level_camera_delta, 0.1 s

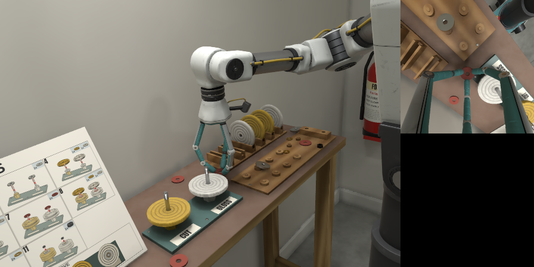R 5 471 842, 0 100 0, -47 0 -88, 24, tips 0 -17 198, 17 10 198, -16 9 198. Base. Camera 515, -4 39 92, 99 10 0

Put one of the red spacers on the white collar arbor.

R492433482500490500485t500504499i494496498m507497498 B500500500
